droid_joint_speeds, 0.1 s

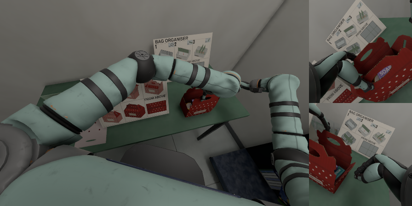R joints 33 37 0 80 100 -97 19, 536 -285 142, -18 38 -91, 90 44 0, 0, tips 12 34 104, 18 42 105, 3 41 104. L joints 95 1 -86 68 95 -113 152, 475 -128 169, 0 0 -100, -89 -45 0, 78, tips 13 1 104, 17 -87 103, 4 -93 101. Torso joints 313. Base. Camera 94 14 609, 52 14 -84, 23 -97 -2

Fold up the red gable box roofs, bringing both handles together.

[0.00, 0.00, 0.00, 0.00, 0.00, 0.00, 0.00, 1.00, 0.000, 0.000, 0.000, 0.000, 0.000, 0.000, 0.000, 0.000, 0.000, 0.00, 0.00, 0.00, 0.00, 0.00, 0.00, 0.00, 0.32, 0.000, -0.090, 0.015, 0.000, 0.080, 0.040, 0.000, 0.076, 0.040, 0.000, 0.000, 0.000, 0.00]
